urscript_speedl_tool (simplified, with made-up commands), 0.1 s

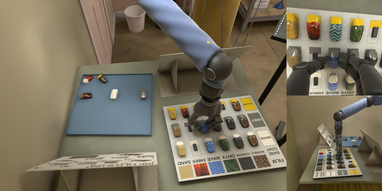R 218 841 479, 5 100 1, 99 -5 11, 27, tips 0 -25 176, 15 24 178, -15 24 178. Base. Camera 886, -5 79 61, 100 6 0

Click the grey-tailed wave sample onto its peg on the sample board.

speedl(in_tool([0.001, 0.000, -0.032, 0.00, 0.00, 0.00]), a=5)
rq_move(199)
set_thumb([0.000, -0.025, 0.002])
set_index([0.000, 0.017, 0.000])
set_middle([0.000, 0.017, 0.000])
set_base([0.000, 0.000, 0.00])
